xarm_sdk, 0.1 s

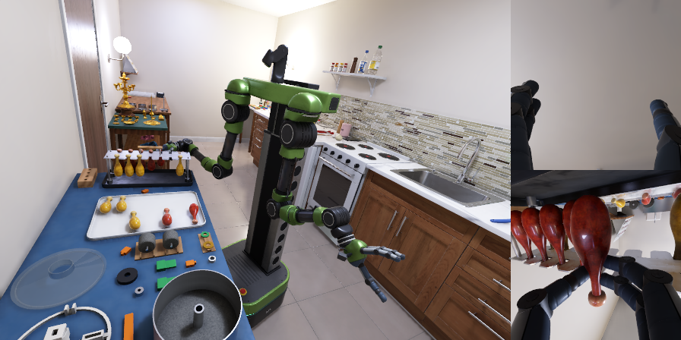R 381 -502 128, 73 68 0, -68 73 0, 10, tips 0 -15 144, 12 15 146, -12 9 146. L 192 730 168, 22 97 8, 2 8 -100, 126, tips 0 75 145, 12 -74 147, -12 -74 147. Base. Camera 864 795 652, -65 -66 -39, -75 65 15
right.set_servo_cartesian([380.7, -502.3, 128.4, -25.1, 89.8, 18.0])
right.set_gripper_position(68)
right.move_thumb(0.0, -14.8, 144.3)
right.move_index(11.5, 15.4, 146.1)
right.move_middle(-11.5, 9.5, 145.7)
left.set_servo_cartesian([191.7, 730.4, 167.5, -85.5, 0.0, -12.6])
left.set_gripper_position(850)
left.move_thumb(0.0, 75.2, 145.4)
left.move_index(11.5, -74.1, 146.5)
left.move_middle(-11.5, -74.1, 146.5)
base.move(0.0, 0.0, 0.0)

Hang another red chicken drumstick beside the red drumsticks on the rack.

right.set_servo_cartesian([381.8, -495.4, 127.8, -25.0, 89.8, 18.2])
right.set_gripper_position(0)
right.move_thumb(0.0, 6.2, 134.3)
right.move_index(11.5, -3.4, 138.2)
right.move_middle(-11.5, -7.4, 137.7)
left.set_servo_cartesian([191.8, 730.4, 167.6, -85.5, 0.0, -12.6])
